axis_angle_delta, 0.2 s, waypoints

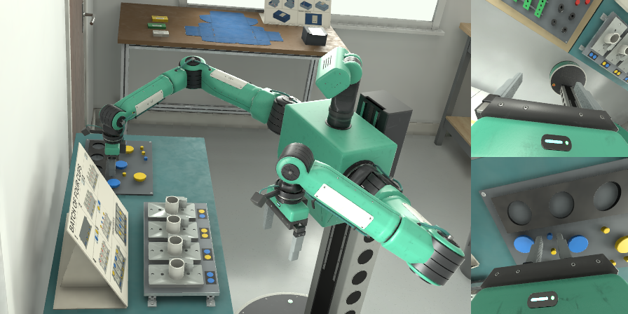R 606 -471 27, 0 -1 -100, -33 -94 1, 29. L 474 379 337, 0 0 -100, 0 -100 0, 110. Camera 1174 1302 1228, -44 -74 -51, -89 45 12

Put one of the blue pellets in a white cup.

right position: 0.0 0.0 -1.0; rotation: 0.16 0.98 0.12 0.1
left position: 0.0 0.0 0.0
